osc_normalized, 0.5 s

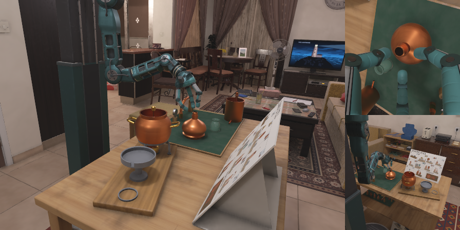R 487 75 151, 41 -10 -91, -88 21 -42, 44, tips 0 -31 152, 26 15 152, -26 15 152. Base. Camera 859 -862 453, -42 84 -33, 89 46 4

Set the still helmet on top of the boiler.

[0.080, -0.022, -0.170, 0.000, 0.000, 0.000, 0.41, 0.000, 0.000, 0.000, 0.000, 0.000, 0.000, 0.000, 0.000, 0.000, 0.000, 0.000, 0.000]
